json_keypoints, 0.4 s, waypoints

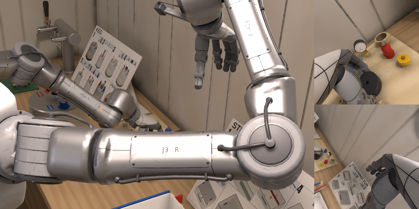R 499 -333 538, 0 0 -100, 100 0 0, 104, tips 9 -10 133, 25 112 135, 7 113 135, -11 113 131. L 794 38 32, 0 0 -100, -91 41 0, 53, tips 13 -15 134, 26 -84 136, 7 -85 135, -11 -44 66. Base. Camera -367 -786 980, 73 50 -48, 58 -82 3
{"right": {"points": [499.5, -333.2, 658.2, 437.3, -333.0, 538.3, 561.0, -333.0, 538.0], "thumb": [8.8, -10.0, 133.1], "index": [24.9, 112.2, 134.9], "middle": [6.5, 112.7, 135.3], "ring": [-11.4, 113.1, 131.3]}, "left": {"points": [794.3, 38.0, 151.6, 760.8, 52.6, 31.7, 827.2, 22.9, 31.6], "thumb": [12.8, -15.4, 133.9], "index": [25.5, -84.1, 135.5], "middle": [7.1, -84.7, 135.2], "ring": [-10.9, -43.8, 66.1]}, "base": [0.0, 0.0, 0.000]}

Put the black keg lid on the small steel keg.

{"right": {"points": [499.6, -333.3, 658.1, 437.5, -333.1, 538.2, 561.2, -333.1, 538.0]}, "left": {"points": [793.6, 38.7, 165.4, 766.4, 49.6, 45.5, 819.8, 27.4, 45.3], "thumb": [13.7, -31.9, 132.0], "index": [24.5, -75.2, 134.4], "middle": [7.0, -75.9, 133.3], "ring": [-11.0, -45.0, 61.3]}}
